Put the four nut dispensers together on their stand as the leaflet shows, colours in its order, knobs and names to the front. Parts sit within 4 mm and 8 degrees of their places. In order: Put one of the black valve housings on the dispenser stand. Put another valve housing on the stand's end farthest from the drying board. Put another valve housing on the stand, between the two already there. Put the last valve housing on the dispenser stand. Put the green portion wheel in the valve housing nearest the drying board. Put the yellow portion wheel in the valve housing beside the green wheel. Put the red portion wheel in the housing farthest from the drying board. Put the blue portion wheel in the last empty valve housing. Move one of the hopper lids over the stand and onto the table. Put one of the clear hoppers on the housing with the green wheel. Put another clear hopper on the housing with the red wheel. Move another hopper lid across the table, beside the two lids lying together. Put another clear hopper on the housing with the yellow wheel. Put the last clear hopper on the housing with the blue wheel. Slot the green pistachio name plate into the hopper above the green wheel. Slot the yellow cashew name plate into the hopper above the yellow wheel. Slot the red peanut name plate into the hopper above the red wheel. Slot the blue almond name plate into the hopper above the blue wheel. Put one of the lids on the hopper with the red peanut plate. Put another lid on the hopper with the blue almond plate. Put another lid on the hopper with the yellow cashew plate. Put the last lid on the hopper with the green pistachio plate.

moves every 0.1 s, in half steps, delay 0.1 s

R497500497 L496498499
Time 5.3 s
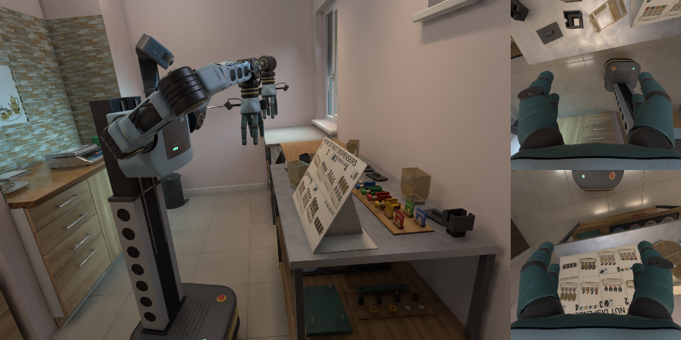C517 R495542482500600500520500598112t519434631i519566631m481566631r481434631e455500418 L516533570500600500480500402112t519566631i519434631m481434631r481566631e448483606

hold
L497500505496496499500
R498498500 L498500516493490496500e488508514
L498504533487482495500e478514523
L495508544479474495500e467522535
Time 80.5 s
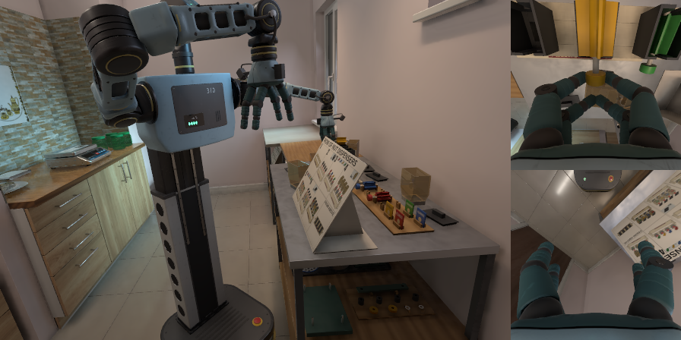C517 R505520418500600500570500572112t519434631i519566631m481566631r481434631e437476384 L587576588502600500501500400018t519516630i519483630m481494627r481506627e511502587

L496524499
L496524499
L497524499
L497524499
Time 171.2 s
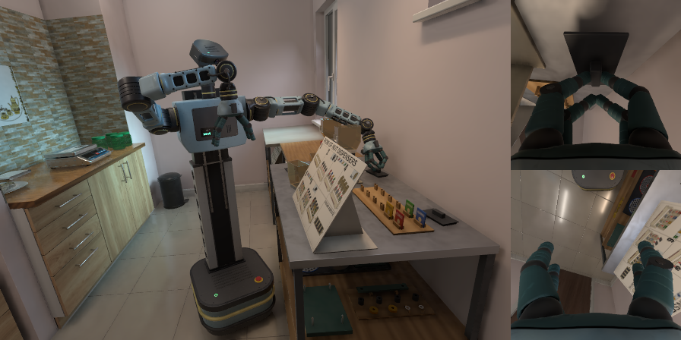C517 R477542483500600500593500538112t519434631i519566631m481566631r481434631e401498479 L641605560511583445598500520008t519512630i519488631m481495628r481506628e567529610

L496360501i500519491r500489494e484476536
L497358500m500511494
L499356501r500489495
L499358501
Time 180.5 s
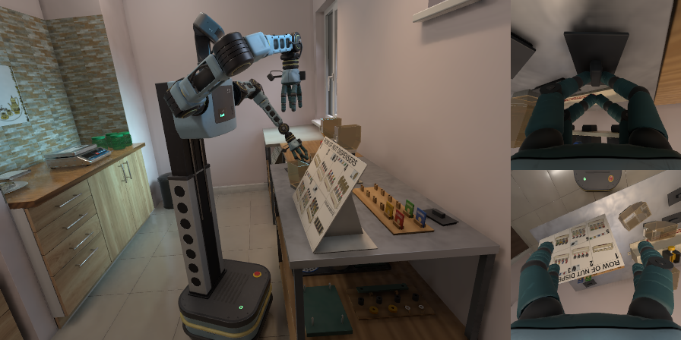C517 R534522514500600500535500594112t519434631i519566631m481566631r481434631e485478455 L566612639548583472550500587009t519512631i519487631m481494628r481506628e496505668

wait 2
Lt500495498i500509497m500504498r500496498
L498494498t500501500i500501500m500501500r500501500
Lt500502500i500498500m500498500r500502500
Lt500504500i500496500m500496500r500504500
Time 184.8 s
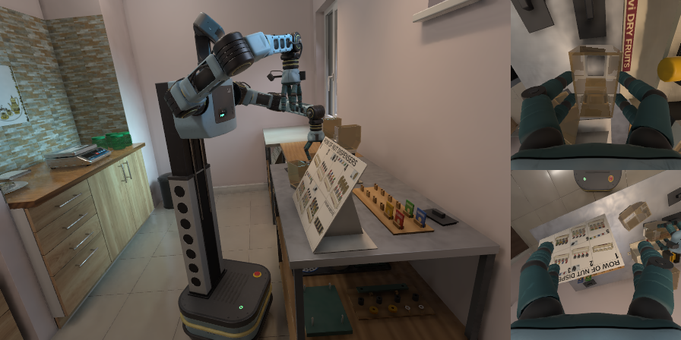C517 R534522514500600500535500594112t519434631i519566631m481566631r481434631e485478455 L571593581500600500599500488055t519535631i519464631m481464631r481535631e528526643

Lt500483497i500523495m500525495r500477495
Lt500474493i500537488m500539487r500463487
Lt500473492i500539486m500541485r500460485
Lm500539485r500462486
Lt500476493i500537487m500537487r500464487
L496500500500500498500t500477494i500535488m500536488r500466488
Lt500478494i500534489m500535489r500467489
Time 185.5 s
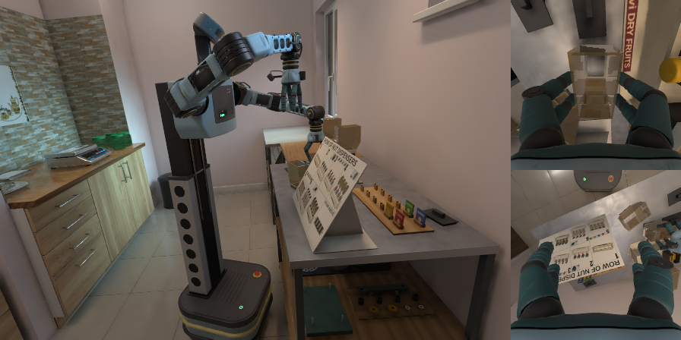C517 R534522514500600500535500594112t519434631i519566631m481566631r481434631e485478455 L571593581500600500599500488051t519533630i519465631m481465631r481533631e528526643

Lm500534489
Lt500479495i500533490r500468490
L498494500
L498482500
L498460500500508500500
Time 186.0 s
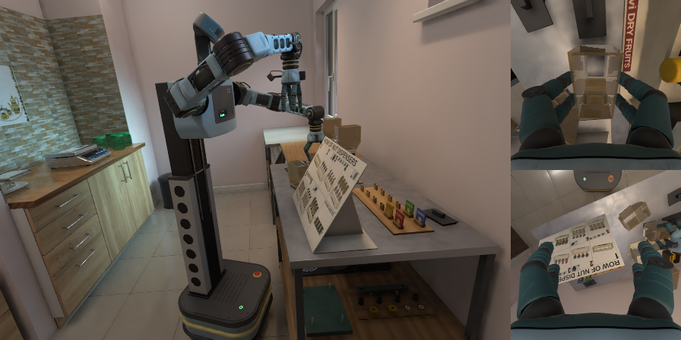C517 R534522514500600500535500594112t519434631i519566631m481566631r481434631e485478455 L571593581500600500599500488052t519533631i519465631m481465631r481533631e528526644

L496432502500520500500
L492410501500536500500
L492392503500550500500
L494388501500560500500
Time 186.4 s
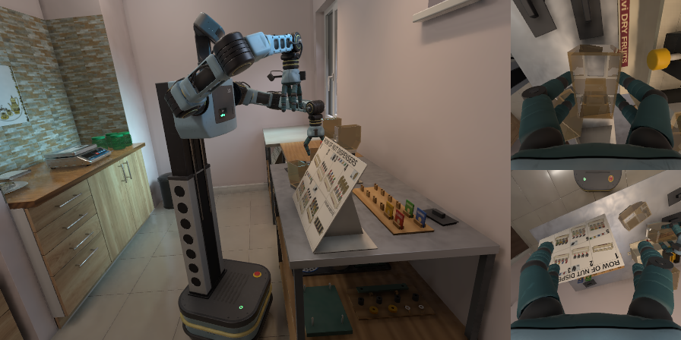C517 R534522514500600500535500594112t519434631i519566631m481566631r481434631e485478455 L571584581500600499598499479052t519533631i519465631m481465631r481533631e527523645

L500386502500566500500
L508392501500570500500
L516398502502574500500
L526408502502576500500
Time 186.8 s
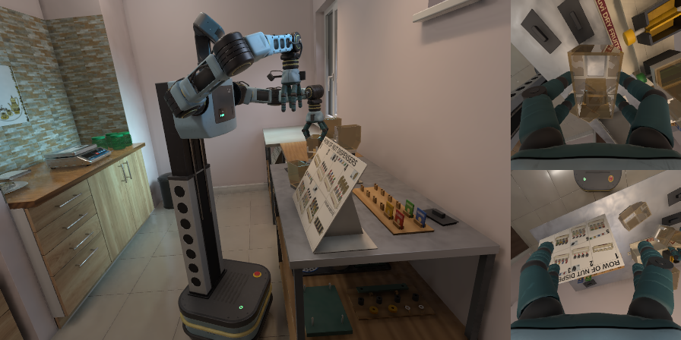C517 R534522514500600500535500594112t519434631i519566631m481566631r481434631e485478455 L571566582500600499584499446052t519533631i519465631m481465631r481533631e528518646

L536418503502576500500
L550430505500576500500
L564442508500576500500
L579458512500574500500
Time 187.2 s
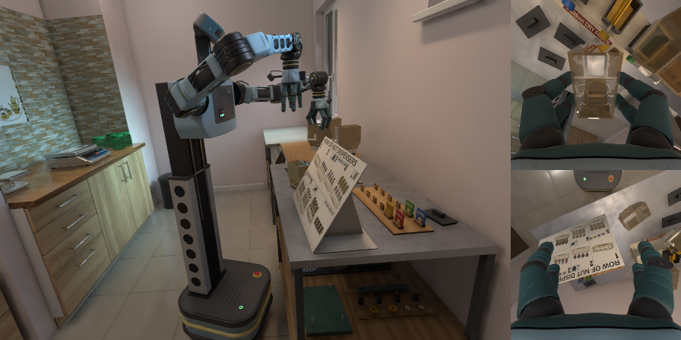C517 R534522514500600500535500594112t519434631i519566631m481566631r481434631e485478455 L576553582500600500554500416052t519533631i519465631m481465631r481533631e531514642

L591476517500572500500
L599494519500564498500
L598508521500552498500
L585514518500536496500
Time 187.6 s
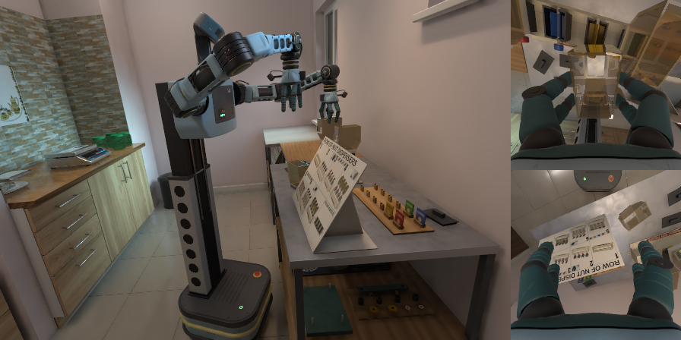C517 R534522514500600500535500594112t519434631i519566631m481566631r481434631e485478455 L591548585498600500516500401052t519533631i519465631m481465631r481533631e536512635

L563514514500520496500
L539510510
hold
L506502501
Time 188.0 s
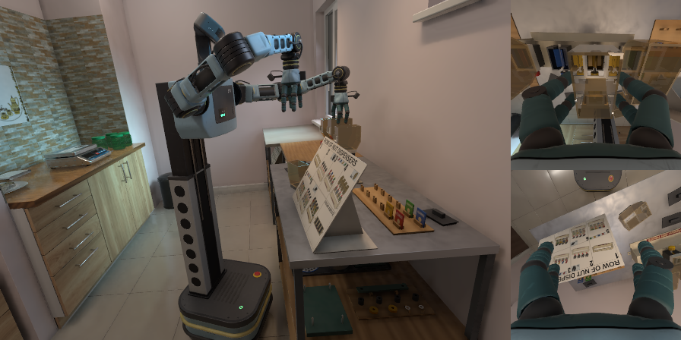C517 R534522514500600500535500594112t519434631i519566631m481566631r481434631e485478455 L603550588499600499499499400052t519533631i519465631m481465631r481533631e540511627

hold
hold
hold
L496498500
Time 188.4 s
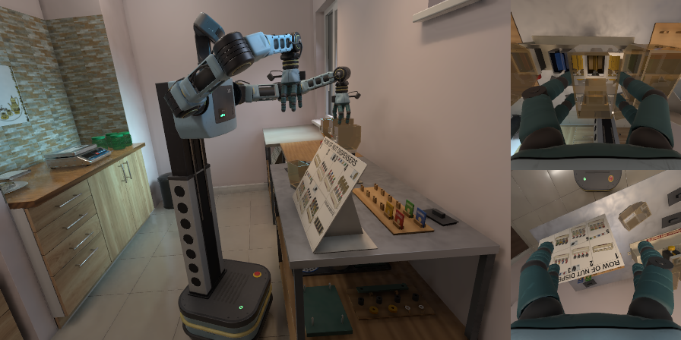C517 R534522514500600500535500594112t519434631i519566631m481566631r481434631e485478455 L604551588500600500499500400052t519533631i519465631m481465631r481533631e540511627

L496502500
L494506499502500498500
L494508497
L496510498
L496510498
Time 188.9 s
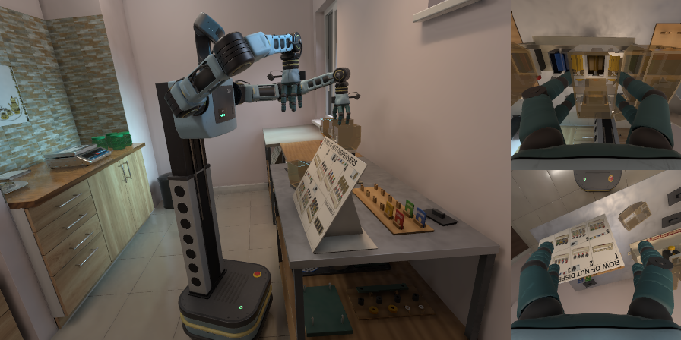C517 R534522514500600500535500594112t519434631i519566631m481566631r481434631e485478455 L604552588500600500499500400052t519533631i519465631m481465631r481533631e540512627

L496512500
L496512500
L496512500
L496510498
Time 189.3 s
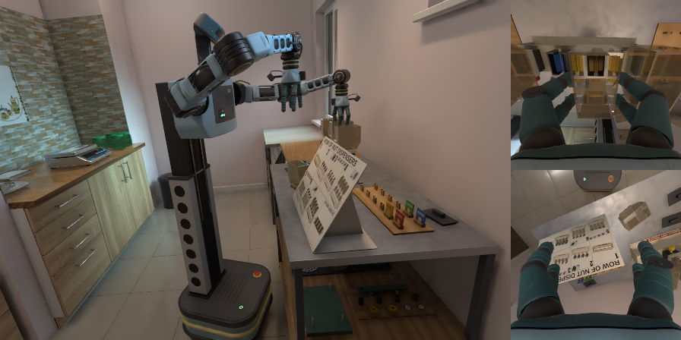C517 R534522514500600500535500594112t519434631i519566631m481566631r481434631e485478455 L604554588500600501499501400052t519533631i519465631m481465631r481533631e539512627

L496510498
hold
hold
hold
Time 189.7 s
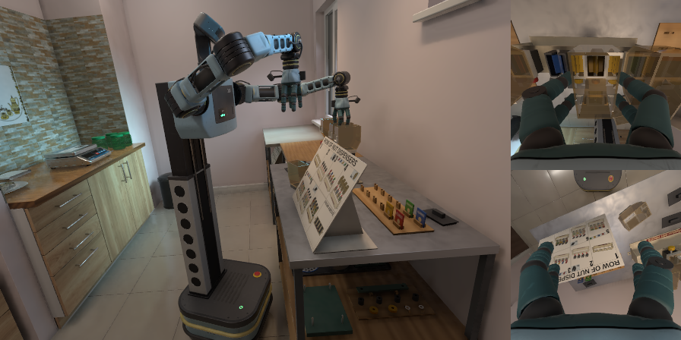C517 R534522514500600500535500594112t519434631i519566631m481566631r481434631e485478455 L604556588500600501499501400052t519533631i519465631m481465631r481533631e539513627

Lt500489498i500517497m500517497r500483497
Lt500501500i500500501m500501500r500501500
Lt500502500i500498500m500498500r500502500
L496502500t500504500i500496500m500496500r500504500
Lt500508500i500493499m500492500r500508500
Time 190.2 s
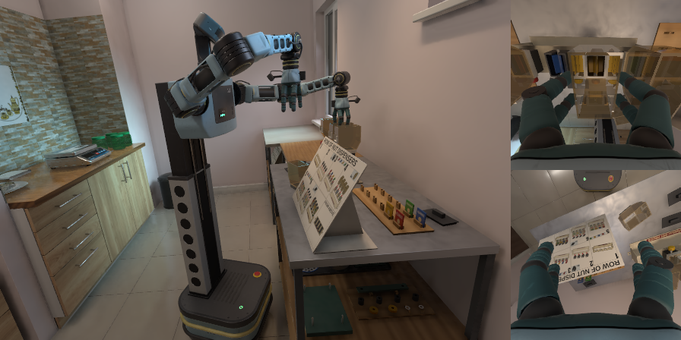C517 R534522514500600500535500594112t519434631i519566631m481566631r481434631e485478455 L604556588500600501499501400056t519535631i519463631m481463631r481535631e539513627

Lt500508500i500493499m500492500r500508500
Lt500505500i500496500m500496500r500506500
Lr500502500
hold
hold
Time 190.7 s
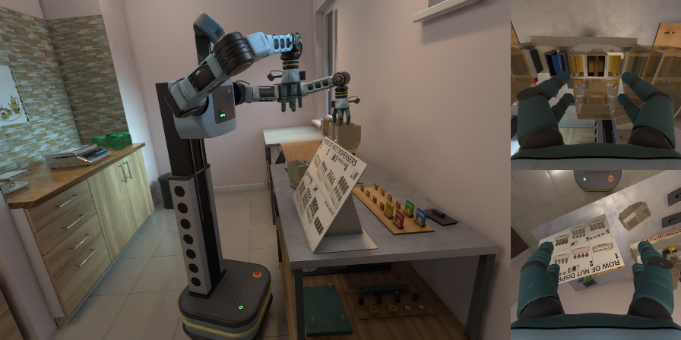C517 R534522514500600500535500594112t519434631i519566631m481566631r481434631e485478455 L604556588500600501499501400070t519543631i519457631m481457631r481543631e539513628

R489500487500502500500 L498484500
R481500472500506500500 L494470497500502500500t500502500i500498500m500498500r500502500
R463502442500512500500 L475452488500510500500
R446504416500520500500 L450444475500520500500
R432504393500528500500e420514416 L419446462500534500500
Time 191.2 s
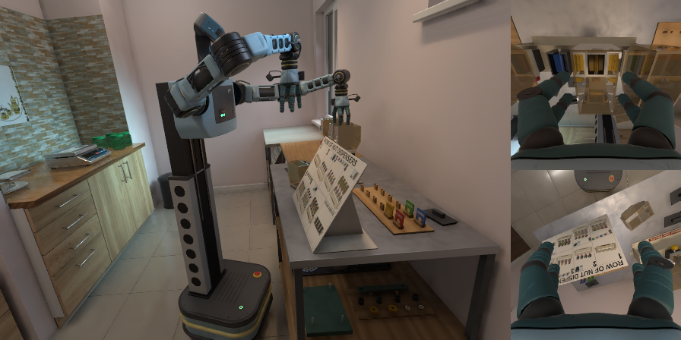C517 R532522510500600500537500593112t519434631i519566631m481566631r481434631e482478452 L604553588500600500498500400072t519544631i519456631m481456631r481544631e539512628

R423504380500534500500e402516412 L398456454500544500500r500501500
R419504376500536500500e391522417 L384474449500554502500
R420508374500538502500e387532423 L382496449502560502500e485502527
R420510374500538502500e384538435 L386520447502566504500
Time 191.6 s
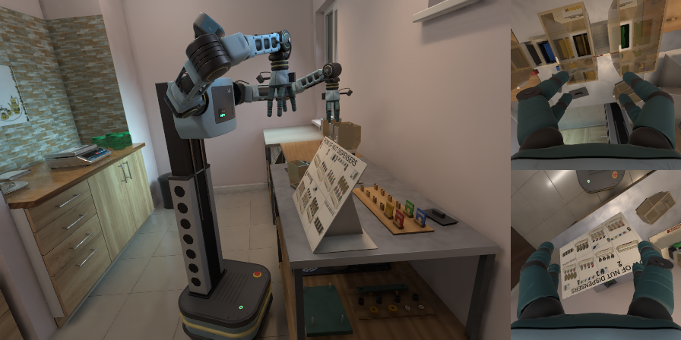C517 R520523492501600500552499585112t519434631i519566631m481566631r481434631e467481437 L589545581502600501476501403073t519545631i519455631m481455631r481544631e537511633

R420512374500538502500 L392540448500568504500
R423514380498534502500 L399560446500568504500
R428514389498528502500 L406572449500566504500
R444514414498518502500 L410582449500564504500
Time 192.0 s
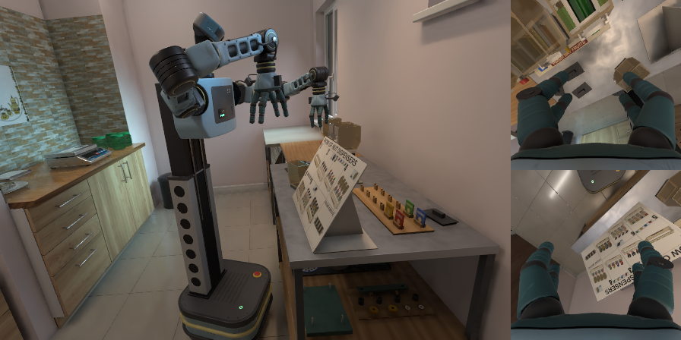C517 R508525471501600501569499572112t519434631i519566631m481566631r481434631e447488427 L572550572501600501442502418073t519545631i519455631m481455631r481545631e535513637

R461514440 L414590450500562504500
R479510468 L416594450498560502500
L418596452498556502500
L422592454498548502500
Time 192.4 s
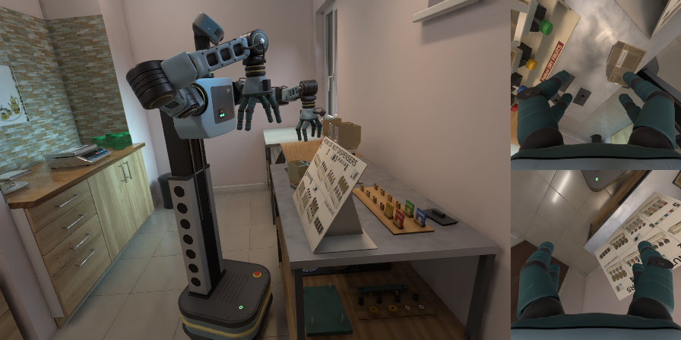C517 R500527459501600501574499567112t519434631i519566631m481566631r481434631e436494424 L558565563500600502417501444073t519545631i519455631m481455631r481545631e535519635

L426584457498538502500
L441566466
L458546476498512500500
L475524488
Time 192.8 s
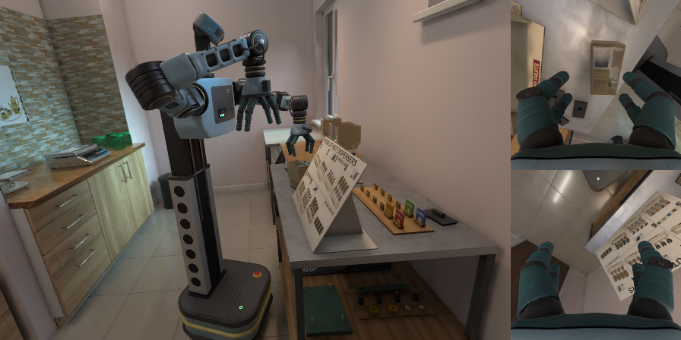C517 R500527459500600500575500567112t519434631i519566631m481566631r481434631e435495424 L546579556500600501406500465073t519545631i519455631m481455631r481545631e535525631

L488510495
hold
hold
hold
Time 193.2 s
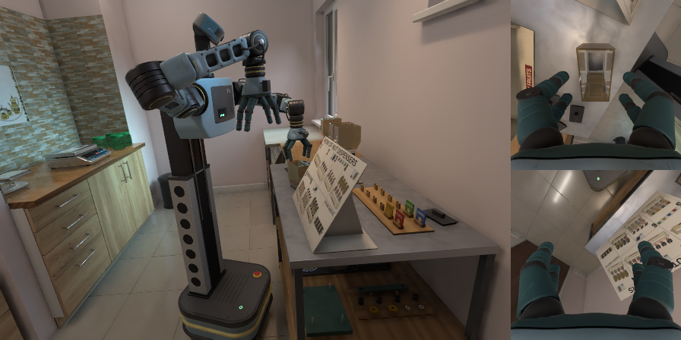C517 R500527459500600500575500567112t519434631i519566631m481566631r481434631e435494424 L543582554500600500406500467073t519545631i519455631m481455631r481545631e535527630

hold
hold
R496498502 L500500504
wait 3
L498510502
L498524502
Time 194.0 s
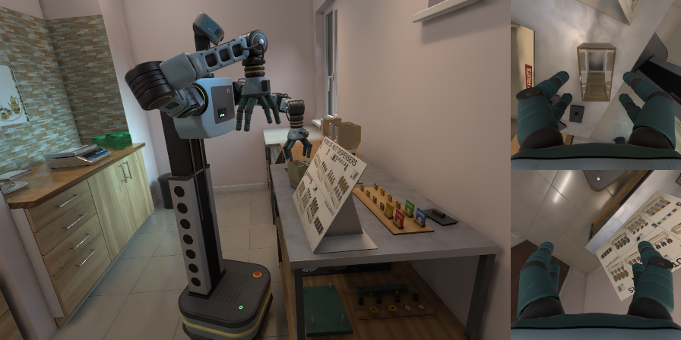C517 R500527459500600500575500567112t519434631i519566631m481566631r481434631e435495424 L543582554500600500406500467073t519545631i519455631m481455631r481545631e535527630

L498542502
L498550502t500493500i500506500m500506500r500494500
L498548502500500500500t500487500i500512500m500512500r500488500
L498538504t500487500i500512500r500488500
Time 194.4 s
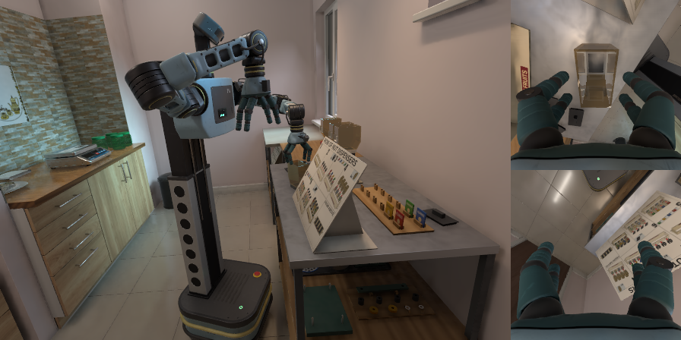C517 R500527459500600500575500567112t519434631i519566631m481566631r481434631e435495424 L543588554500600501406500466072t519544631i519456631m481456631r481544631e535529630

L498524502t500495500i500510500m500510500r500494500
Lt500502500i500499500m500500499r500495500
Lt500491499i500515498m500514498r500486498
Lt500479496i500529493m500529493r500471493
